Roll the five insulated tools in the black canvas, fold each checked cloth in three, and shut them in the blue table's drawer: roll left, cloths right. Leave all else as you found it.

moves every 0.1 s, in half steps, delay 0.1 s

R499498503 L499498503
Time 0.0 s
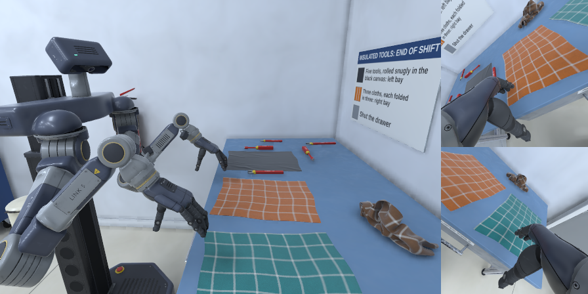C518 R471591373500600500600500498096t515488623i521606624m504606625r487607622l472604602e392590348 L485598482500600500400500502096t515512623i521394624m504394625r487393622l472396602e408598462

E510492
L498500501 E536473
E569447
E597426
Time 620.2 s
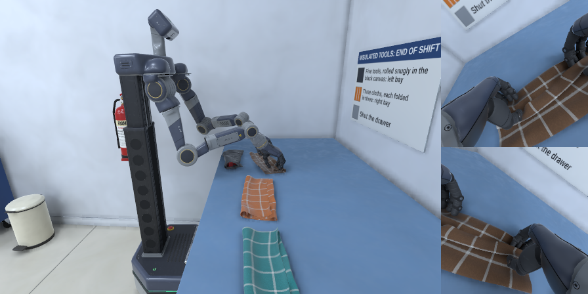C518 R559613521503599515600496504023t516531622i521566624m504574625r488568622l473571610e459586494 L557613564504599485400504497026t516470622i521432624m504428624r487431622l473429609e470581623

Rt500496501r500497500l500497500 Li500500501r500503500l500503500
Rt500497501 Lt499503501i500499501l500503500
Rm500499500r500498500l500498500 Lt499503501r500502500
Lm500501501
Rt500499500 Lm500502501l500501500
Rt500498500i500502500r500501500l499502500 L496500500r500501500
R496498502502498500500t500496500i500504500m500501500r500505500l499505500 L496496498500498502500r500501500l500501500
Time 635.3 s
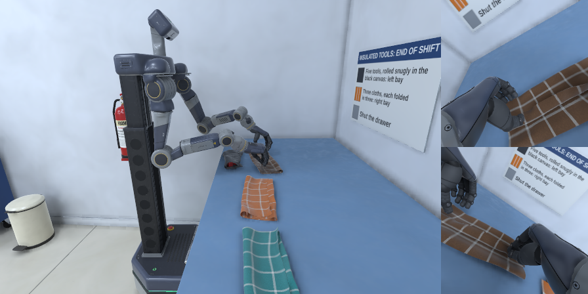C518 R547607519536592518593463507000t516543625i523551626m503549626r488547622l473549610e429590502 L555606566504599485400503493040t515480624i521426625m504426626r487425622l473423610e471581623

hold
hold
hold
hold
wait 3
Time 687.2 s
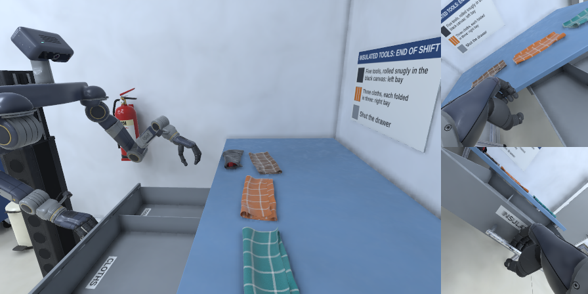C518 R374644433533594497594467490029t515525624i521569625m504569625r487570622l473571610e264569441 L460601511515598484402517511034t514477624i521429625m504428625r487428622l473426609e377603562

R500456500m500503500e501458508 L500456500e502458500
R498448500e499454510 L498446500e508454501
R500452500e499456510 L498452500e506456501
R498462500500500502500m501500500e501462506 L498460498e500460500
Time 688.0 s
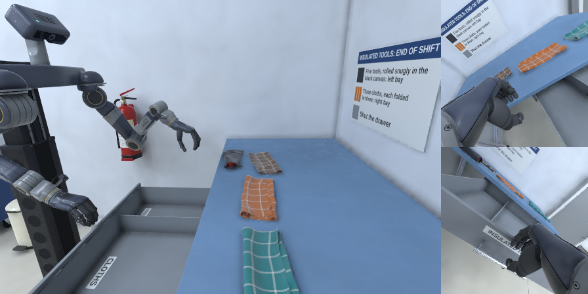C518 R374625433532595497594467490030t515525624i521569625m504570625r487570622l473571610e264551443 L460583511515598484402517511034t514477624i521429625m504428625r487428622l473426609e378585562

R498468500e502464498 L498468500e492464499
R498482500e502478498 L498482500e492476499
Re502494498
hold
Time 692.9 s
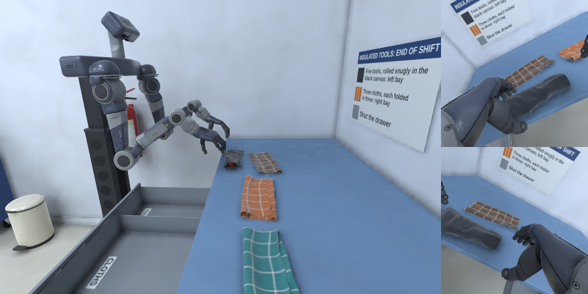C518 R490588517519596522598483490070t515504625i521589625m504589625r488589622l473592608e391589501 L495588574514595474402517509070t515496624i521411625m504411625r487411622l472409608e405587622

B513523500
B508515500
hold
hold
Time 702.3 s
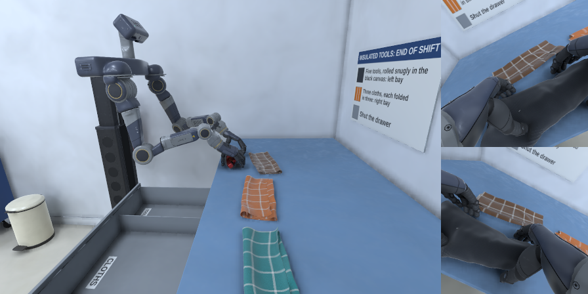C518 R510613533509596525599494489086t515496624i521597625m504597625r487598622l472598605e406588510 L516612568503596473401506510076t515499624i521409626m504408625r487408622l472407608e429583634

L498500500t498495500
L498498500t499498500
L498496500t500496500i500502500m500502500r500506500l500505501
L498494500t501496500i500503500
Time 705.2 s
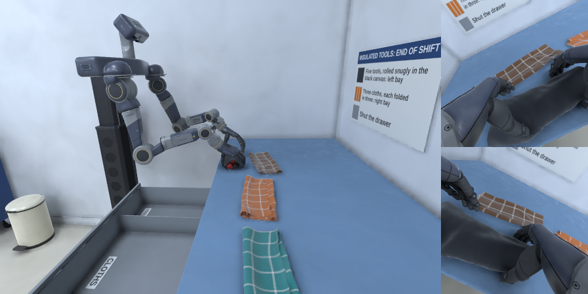C518 R511613533509596525599494489086t515496624i521597625m504597625r487598622l472598605e406588510 L513606568503596474401505510091t515506624i521400626m504401625r487400622l472401605e429583634

L488500501t500504499i500497499m500496500r500496500l500497498
L488500501i500498499m500496500r501497500l500498499
Rt500500499 L490502499t500503499i500496499m500496500r501496500l500497498
L492502499
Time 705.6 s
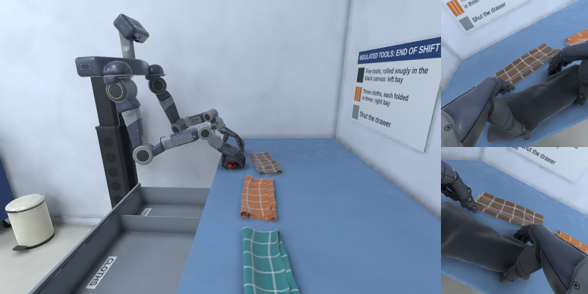C518 R511613533509596525599494489086t515496625i521597625m504597625r487598622l472598605e406588510 L511606569503596474401505510096t515510624i521400626m504396625r488395622l472398604e427584633

L494504501
L496508500
L498510500
L500514500
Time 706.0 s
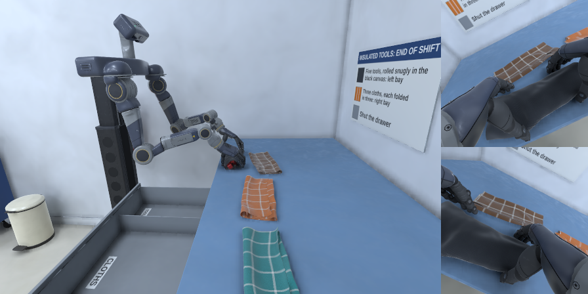C518 R511613533509596525599494489086t515496624i521597625m504597625r487598622l472598605e406588510 L510608568502596474401505510096t514512623i521396625m504394625r488393622l473398604e425584633

L500516500
L498516500
L496516500
L498512500
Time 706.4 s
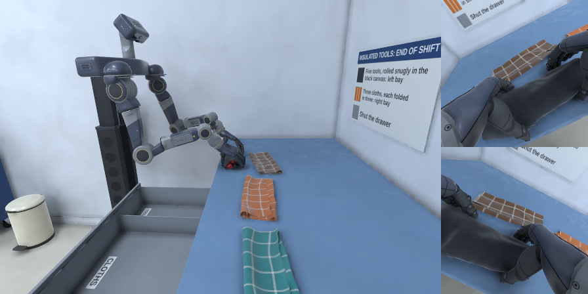C518 R511613533509596525599494489086t515496624i521597625m504597625r487598622l472598605e406588510 L511612568502596474401505510096t514512623i521396625m504394625r488393622l473398604e424585633

L498508500r499501500
L498504500
hold
hold
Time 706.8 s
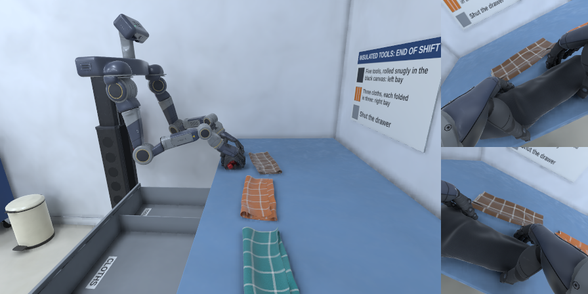C518 R511613533509596525599494489086t515496624i521597625m504597625r487598622l472598605e406588510 L511613568502596474401505510096t515512623i521395625m504394625r487393622l473398604e423585632

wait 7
Rt499501501
hold
hold
hold
hold
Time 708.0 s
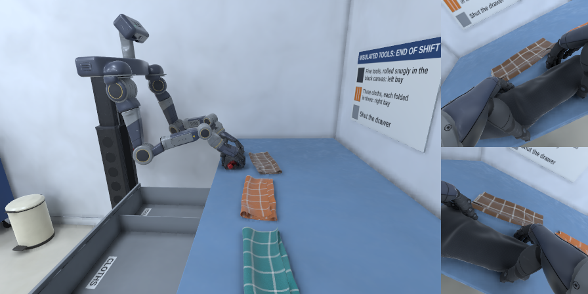C518 R511613533509596525599494489086t515497625i521597625m504597625r487598622l472598605e406588510 L511613568502596474401505510096t515512623i521395625m504394625r487393622l473398604e423585632

Rt500501499
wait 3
Rt499500500 Lr500501500
hold
Rt499499500
hold
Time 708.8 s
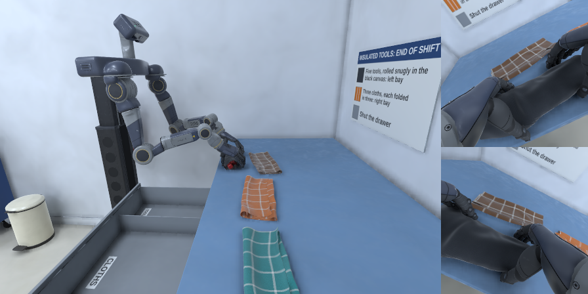C518 R511613533509596525599494489086t515496624i521597625m504597625r487598622l472598605e406588510 L511613568502596474401505510096t515512623i521395625m504394625r487393621l473398604e423585632

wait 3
L498496500500500502500
L500494500500500504500
Rt500500501 L500492500501500508500
L500490500501500512500
L502488500502500516500
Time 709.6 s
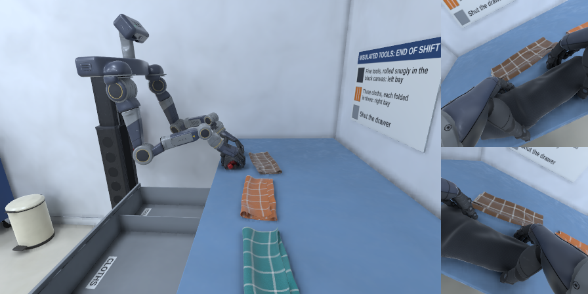C518 R511613533509596525599494489086t515496624i521597625m504597625r487598622l472598605e406588510 L511612568499597474401502510096t515512623i521395625m504394625r487394621l473398604e425584633

R496500500 L502488500502500518500
Rt500500499 L502488500502500518500
L502490500502500516500t501499500i500501500m500502500r500502500l499498499
Rt500502501i500496501m500499500r500493500l500494503 L502492500501500514500
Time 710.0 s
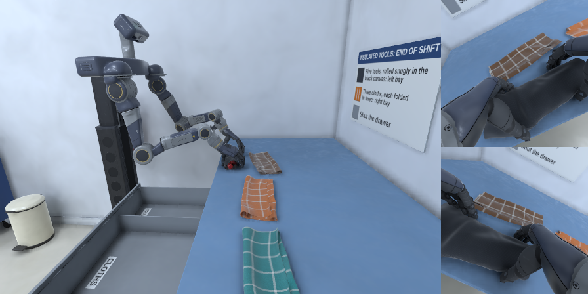C518 R510613533509596525599494489086t515496625i521597625m504597625r487598622l472598605e406588510 L511610568487596475401489510096t515512623i521395625m504394625r487394621l473398604e434580633

Rt500507502i500493501m500497500r500492500 L502494500501500512500t500497501i500501500m500504500r500504500l499500500
Rt500501500i499500500m500499500r500501500l500501500 L504496500501500508500
Rt500500499i500502500r500504500l500503499 L504496500501500506500t500496501i500499499m500504500r500505500l500502501e521486504
Rt500496499i500502500m501500500r500501500l500501500 L504496500501500506500t500494501i500496499m501500500r500505500l500502501
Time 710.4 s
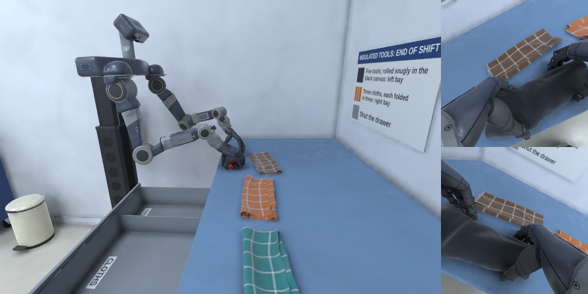C518 R510613533508596525599494489081t515498626i521593626m504595625r487592622l472594607e406588510 L512609568478595476403480510095t515509624i521402626m504397625r488397621l472399604e439577633

Rt500504501i500495500m500497500r500494500l500495502 L506498501501500506500t500490502i500498500m500501501
Rt500512502i500491500m500495500 L506498499501500506500t500498500i500499499m500504500
Rt500514502 L506498499501500506500t500498499r500504500l500501501
Rt500520500i500491500m500494499r500498500l500498500 L506498499501500506500t500500499i500502499m500504499
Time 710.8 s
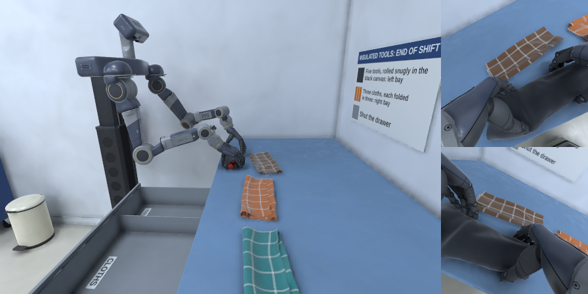C518 R510613533508596525599494489078t515499626i521590626m504593625r487590622l473591608e406588510 L513609568474594477404475510086t515501625i521401626m504400626r488401621l473403606e443575633

Rr500497500l500498500 L504500500t500497500i500503500m500505500r500504500l500503501
R500502500t500510499m500496500r500496500l500498500 Lt500498500i500504500m500505500
Rt500503499i500498500m500497500r500495500l499499499 L500500500500500498500t500496500i500504500m500505500r500504500l500503501
Rt500498499i500501499m500499500r500498500 L498504500499500492500i500504500m500504500l500502501
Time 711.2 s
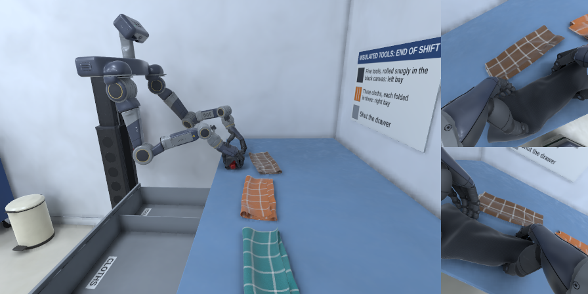C518 R510613533508596525599494489054t516515626i521581626m504587625r487587622l474585610e406588510 L514609568471593477404473510079t515500625i521405626m504406625r488406621l473406607e445573632

Rt499494499i500505499m500502500r500502500l499505499 L496508500499500488500t500496500i500504500m500505500r500505500l500504502
Rt499490500i500508500m500504501r500505500l499508498 L496508500499500486500t500497500i500504500
Rt499493499i500504500m500501500r500502500l500504499 L496508500499500486500t500496500i500504500m500505500r500505500l500504501
Rt499494499i500502500m500501500r500501500l500503499 L496508500499500486500i500504500
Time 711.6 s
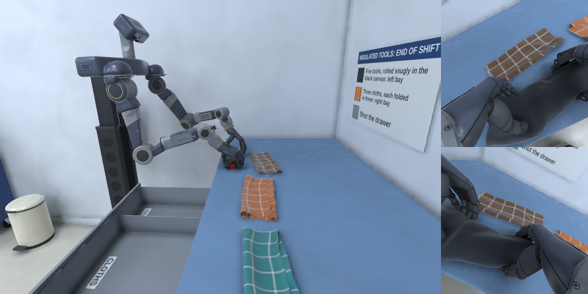C518 R510613533509596525599494489061t516510625i521586625m504588625r487587622l473587610e406588510 L514610568478595476403480510070t515495625i521410626m504411625r488411621l473409609e441576633

Rt499498499i500499500m500499500r500498500l500498500 L498506500499500486500t500496500i500504500m500505500r500504500l500503500
Rr500499500l499500500 L498504498499500486500t500501500i500499500m500500501l500503500
Rm500498500 L498504498499500488500t500495500i500501500m500501500r500504500l500504500
Rt500501500m500499500l499502499 L498502500499500492500t500490500i500504500m500503500
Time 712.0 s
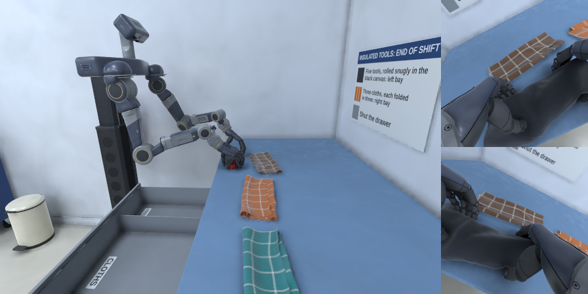C518 R510613533509596525599494489066t515506624i521587625m504587625r487587622l473586610e406588510 L515611568488596475401491511064t515493625i521414626m504414625r488415621l473414609e436579633

Rl500502499 L498502500499500494500t501486499i500507500m500504499
Lt501487499i500507500m500505500r500504500l500502500
Rt500501501l500502499 Li500506499m500506499r500506500l500504500
Rl499502500 Lt500495500m500506500r500507500l500506500
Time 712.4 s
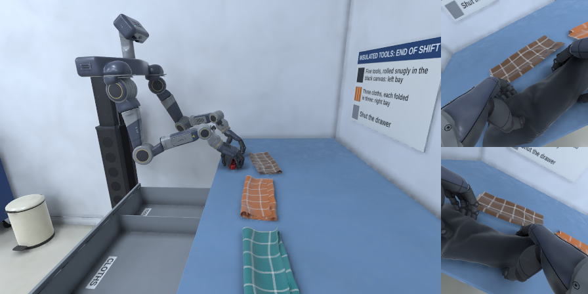C518 R510613533509596525599494489065t515507624i521587625m504587625r487587622l474585610e405588510 L515612568493596475401495511050t516482624i521419626m504417625r488418621l473417609e434580633

Rl499502500 Lt499498500m500505500r500507500l500506500
Rl499503499 Lt499499500i500502500m500504500
Ri500499500r500496500l499499499 L498502498500498502500t499500500i500500501m500502500r500503500l499500500
Rt500505500i500496500m500498500r500494500l499497499 L498500498500498504500t499501500m500501500r500499500l500497500
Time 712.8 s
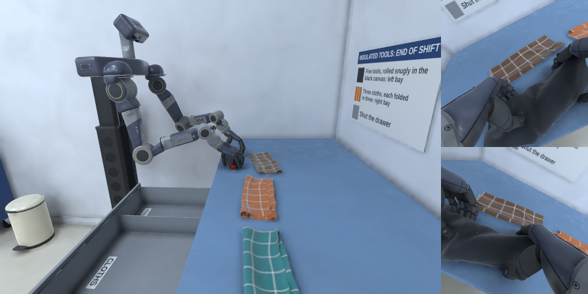C518 R510613533508596525599494489065t515507625i521587625m504587625r487587622l473586610e406588510 L515612568493596475401495511045t516482624i521422625m504421625r488424621l473424609e434580633

Rt500510500i500494500m500497500 L498498500501500506500t499507500i500494500m500495500r500493500l500491500
Rt500511499i500495500m500497500 L498498500501500506500t500503500i500499500m500499500r500497500l500495500
Ri500496500m500496500r500497500l500498499 L500496500501500508500t500508500i500495500m500494500r500493500l500495500
Ri500496500m500495500r500494500l500495500 L500494500501500512500t500504500i500499500m500499500r500498500l500498500
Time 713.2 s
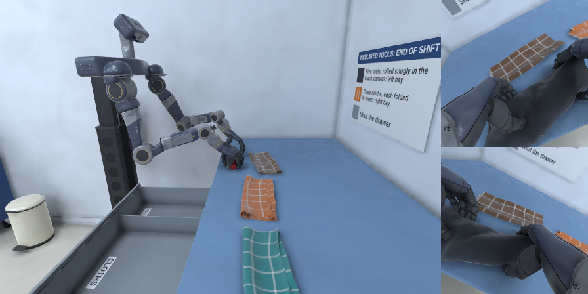C518 R510613533508596525599494489054t515514625i521581625m504584625r487581622l472582609e406588510 L515611568489596475401492510053t515487624i521419625m504419625r488419622l473417609e436579633

Rt500502500r500494500l500495500 L500492500501500512500t500508500i500495500m500496500r500495500l500497500
Rt500501500i500497500m500496500r500495500l500496500 L500494500501500512500t500502500i500498500m500499500r500498500l500498500
Rm500497500r500496500l500497500 L500494500501500512500t500502500i500497500m500496500r500496500
Rl500497500 L500494500501500512500i500498500l500497500
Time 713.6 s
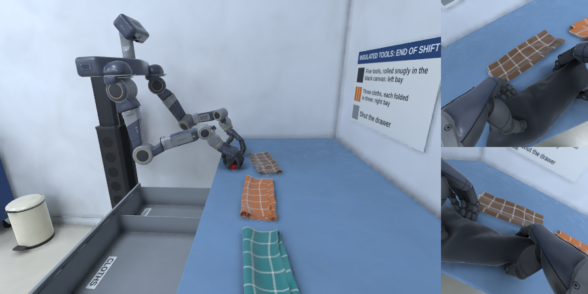C518 R510613533509596525599494489048t515515624i521578625m504580625r487575622l473577609e405588510 L515610568480595476402482510063t515493624i521415626m504415625r488415622l472414609e440577633

Rt500501500m500498500l500499500 L500494500501500508500t500502500i500496500m500496500r500496500l501498500
Rr500499500 L498494500500500504500i500498500m500498500r500498500l500497499
Lt500503500i500497500m500497500r500497500l500496499
Rt500501500 L496496500500500502500m500498500l499497499
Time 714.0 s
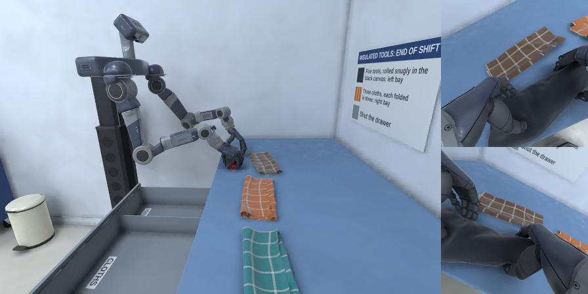C518 R510613533509596525599494489048t515515624i521577625m504578626r488572622l473576609e405588510 L515609568474594477403476510068t515494624i521412626m504411625r488411622l473411609e444575632

Rm500498500 L494496501t500504500i500496500m500496500r500496500l499495498
Rr500499500 L496496498500500502500t500502500i500498500m500498500r500498500
Ri500499500 L496498500t500503500i500497500m500497500r500497500l500495498
L496498500500500502500
